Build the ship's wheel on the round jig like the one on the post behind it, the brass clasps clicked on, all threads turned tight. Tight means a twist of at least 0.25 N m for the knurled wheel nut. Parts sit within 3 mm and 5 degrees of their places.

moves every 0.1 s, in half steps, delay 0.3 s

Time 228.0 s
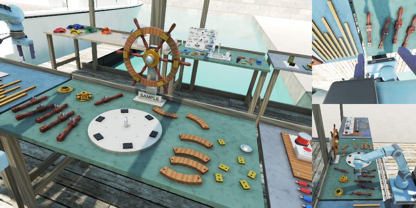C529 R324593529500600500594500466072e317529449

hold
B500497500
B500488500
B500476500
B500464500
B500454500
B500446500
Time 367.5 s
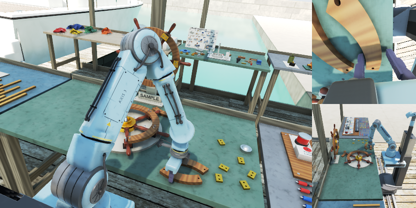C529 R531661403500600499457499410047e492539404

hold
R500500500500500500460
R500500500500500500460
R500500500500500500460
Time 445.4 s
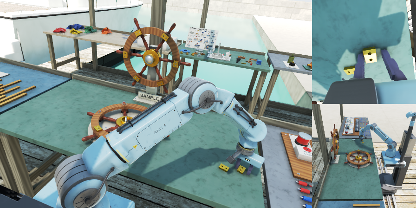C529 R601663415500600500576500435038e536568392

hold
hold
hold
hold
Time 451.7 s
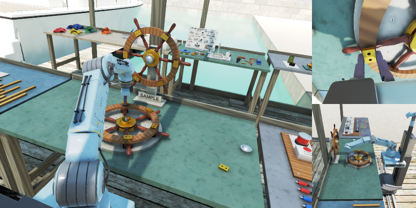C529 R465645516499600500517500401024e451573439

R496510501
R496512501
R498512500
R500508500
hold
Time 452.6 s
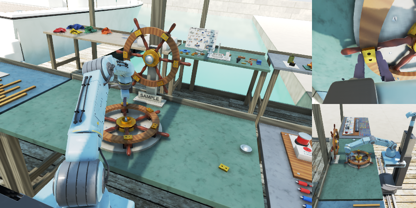C529 R464648516499600500518500402024e450574439

hold
hold
R501496504
R501492506
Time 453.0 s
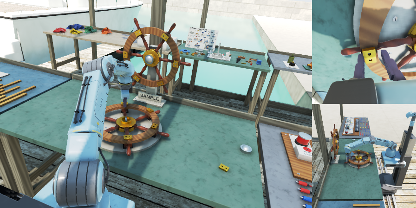C529 R464648516499600500518500402037e450574439

R501484504
R500478498
R501486480
R503502463
R502510471
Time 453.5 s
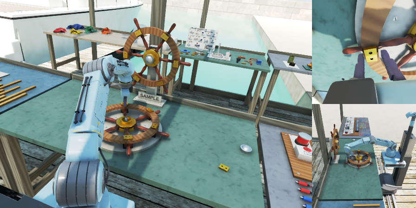C529 R465646517499600500518500402037e451574439

R501514492500500498500
R500512502
R500508500500500500500
hold
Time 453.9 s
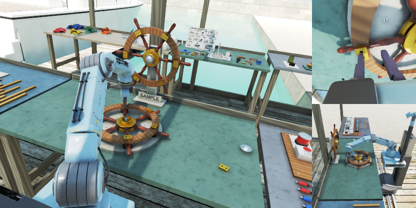C529 R465645511499600500518500402037e450568436

hold
R500534500
R500554500
R500560500
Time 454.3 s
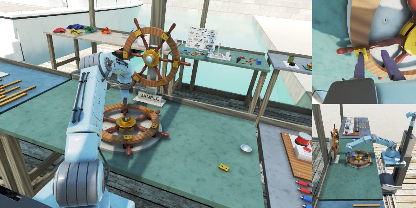C529 R465646511500600500518500402037e449568436

hold
hold
R501506506500500500500
hold
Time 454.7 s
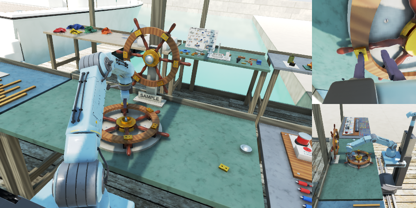C529 R465646511500600503518503402037e449568436

hold
hold
R500506500498500500500
R500508498496500501500
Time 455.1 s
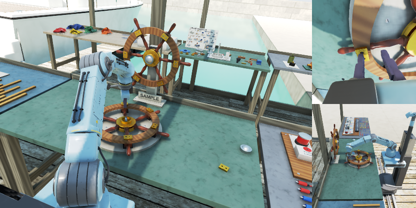C529 R465646512500600503518503402037e449568436

R498510496494500499500
R497502494494500499500
R499486494
R524472479498498500500
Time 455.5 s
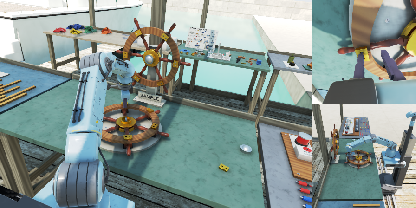C529 R465646512500600502518502402037e450568436

R560462450500492500500
R589468426500486500513
R599482419500484500500
R602494414498484500500
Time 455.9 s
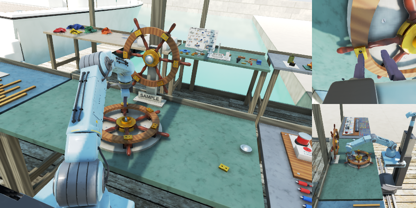C529 R467644510500600499519499402037e450566435

R604498414498484500500
R602500414500482500500
R602500414500482500500
R602498414500482500500
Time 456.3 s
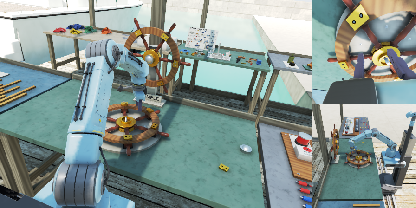C529 R488639493500600499530499404050e460552426

R604498416498480498500
R602498416498480498500
R602500414500480500500
R602500414500480500500
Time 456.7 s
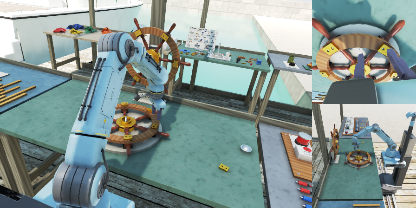C529 R507639477500600500541500409050e473544417

R600498417500480500500
R600500417500480500500
R600500417500482500500
R602500414500482500500
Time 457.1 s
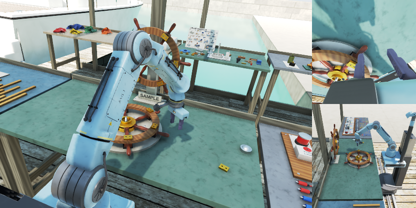C529 R530639459500600499554499416050e487541409

R600500415500482500500
R600510417500482498500
R597526421500484498500
R582548433500486500500
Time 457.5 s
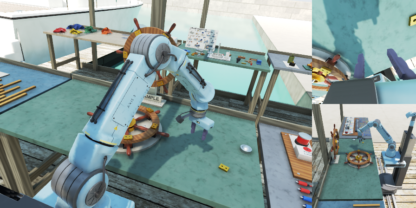C529 R552639441500600499566500425050e501541400

R560574448500488500500
R533576472500492500500
R514562486
R505536495
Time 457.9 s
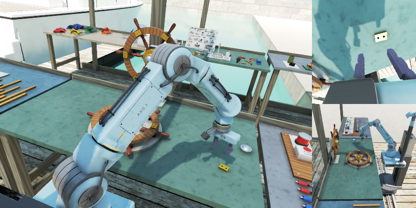C529 R576644422500600499576499435050e516546393

R500518500
hold
hold
hold
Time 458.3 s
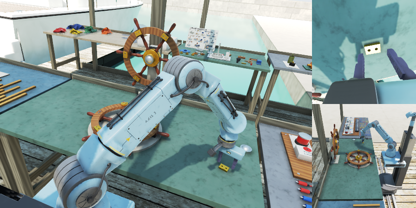C529 R581657418500600499579500438050e524553393

hold
R500512500
R502524498
R502524498
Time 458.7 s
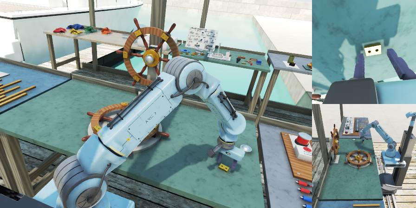C529 R581658418500600499578500438050e524554393

R500514500
hold
hold
R500500500500500498460
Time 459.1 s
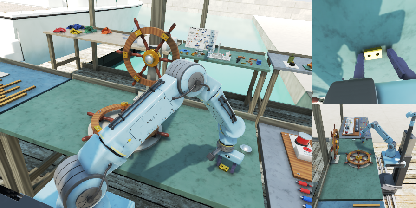C529 R581662417500600499579500438050e526556393

R500500498500500498460
R500500500500500500460
R502500500500500500462
hold
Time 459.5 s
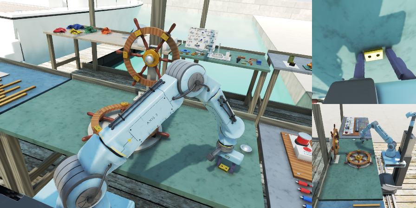C529 R581662417501600499579499438043e526556394

hold
hold
hold
R498480500
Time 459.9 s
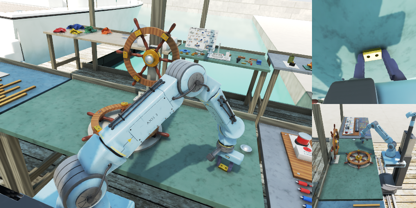C529 R581662417501600499579499438037e526556394

R494454503
R479420511500506500500
R459400523500514502500
R427414542500520500500e419440514
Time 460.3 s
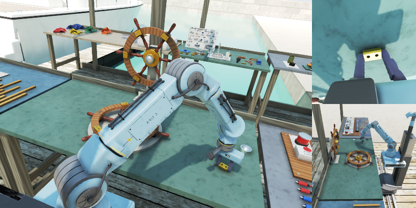C529 R581661417501600499579499438037e525555393

R402444555500524500500
R385472563500526500500
R379490564500528500500
R379500566498530500500
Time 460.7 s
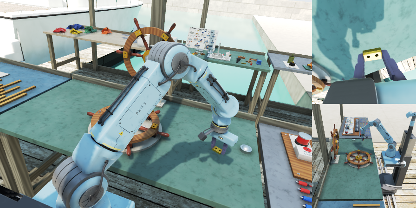C529 R569642424501600500571499429037e512543393

R379502566498530502500
R379500564500532502500
R381500564500532500500
R379500566500532500500
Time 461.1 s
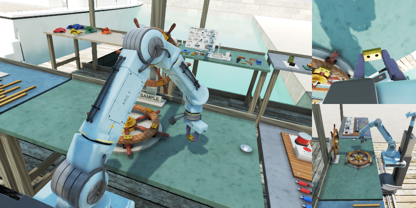C529 R542639438501600499554499416037e494536400

R379502566500534500500
R381500564500534500500
R383500563500532500500
R381500564500532500500
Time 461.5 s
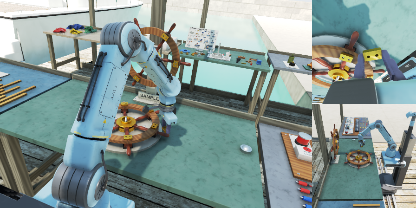C529 R516639451501600499532499405037e477535405

R381502564500532500500
R381502564500532500500
R381500564500530502500
R381500564500528502500
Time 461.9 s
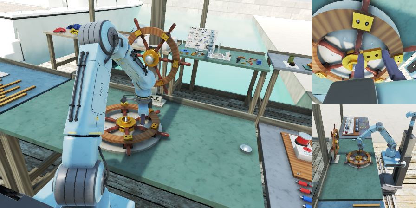C529 R489640465501600499507498400037e460536410

R383500563502528500500
R381502564502526500500
R385506561500524500500
R406510550500520500500
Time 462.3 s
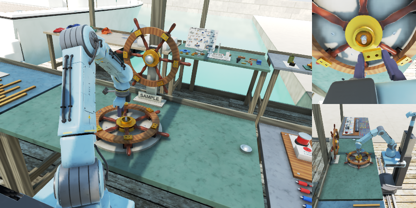C529 R466640477500600498487498401037e444542415

R432514537500512502500
R464518521500506502500
R487520510
R498514502
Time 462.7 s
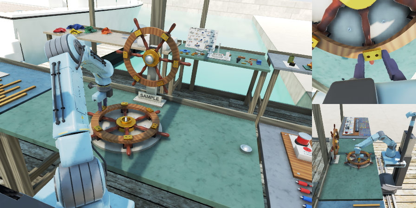C529 R440641490501600498468499405037e429551420

R500506500
hold
hold
R502500498502498498500
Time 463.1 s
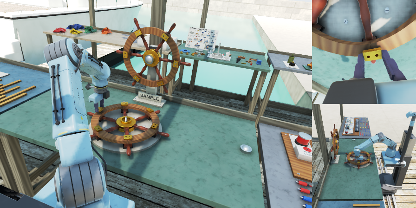C529 R437645492500600498466498406037e427555422

R502504498
R500508498
R500514500
R500514500
R502512498
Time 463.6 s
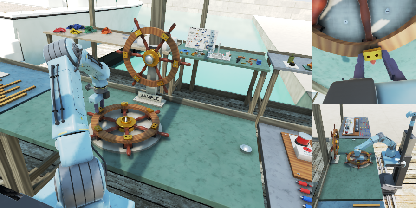C529 R437645492501600499467500406037e426555422

R500508498
R500506500
hold
hold
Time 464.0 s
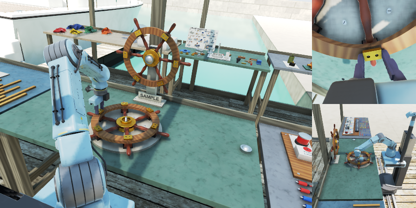C529 R437648492501600499467499406037e426556422

R500506500502500500512
hold
hold
hold
R502498502
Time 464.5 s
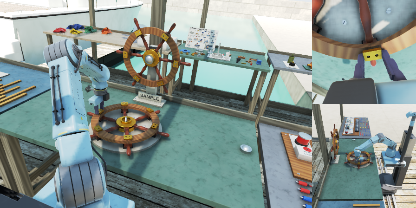C529 R437648492501600499467499406037e426556422

R503496506
R503488506
R500480502
R494482487e490488485
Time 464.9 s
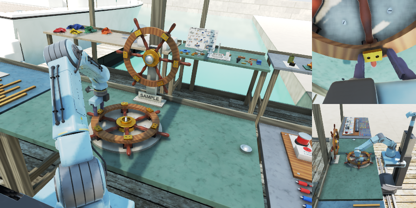C529 R437648492501600500467500406049e426556423

R485494464500502500500
R483508460
R493518479
R499528496
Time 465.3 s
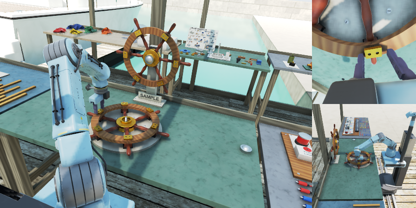C529 R437646492501600500467500406049e426555421

R500546498
R500554498
R499554496
hold
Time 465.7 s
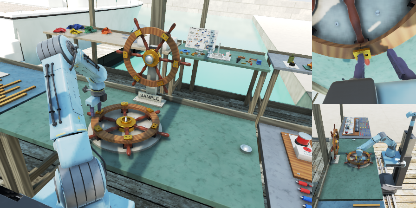C529 R435646486501600501466501406049e424552418

hold
R499532496
R499510496
R501492496
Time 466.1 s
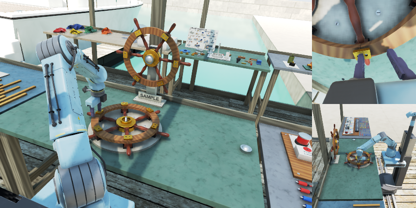C529 R435646486501600502466503406049e423552418

R511478495498498500500
R553464487498486500500
R600464477498474498516
R627476472500468498500
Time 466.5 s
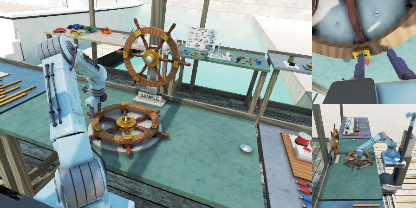C529 R435645486501600500466500406049e424552418

R629490467500464498500
R631498467500460498500
R633500467500458498500
R631500467499456496500
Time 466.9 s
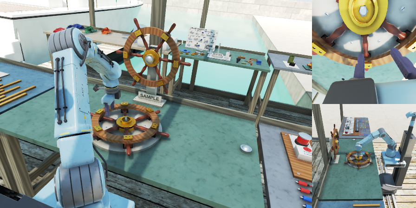C529 R457639481502600500485500401063e435545415

R629500467499456496500
R631500467499454496500
R629500469499454496500
R627500470502454498500
